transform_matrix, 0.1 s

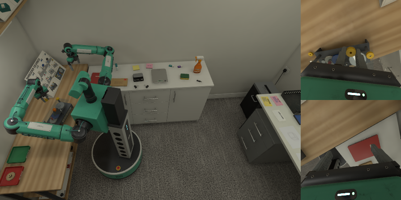R 457 -462 215, 0 0 -100, -8 -100 0, 110. L 537 -31 183, 1 0 -100, -37 -93 -1, 26. Base. Camera -552 720 1406, 13 -60 -79, -98 -20 0
right matrix: 0.997 -0.076 0.005 0.457 -0.076 -0.997 0.002 -0.462 0.005 -0.002 -1.000 0.215; gripper: 0.110
left matrix: 0.931 -0.366 0.014 0.537 -0.366 -0.931 0.001 -0.031 0.012 -0.006 -1.000 0.183; gripper: 0.026
base: 0.000 0.000 0.000

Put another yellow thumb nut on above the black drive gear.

right matrix: 0.997 -0.076 0.005 0.457 -0.076 -0.997 0.002 -0.463 0.005 -0.002 -1.000 0.214
left matrix: 0.997 0.078 0.003 0.490 0.078 -0.997 0.003 -0.015 0.004 -0.003 -1.000 0.186; gripper: 0.000
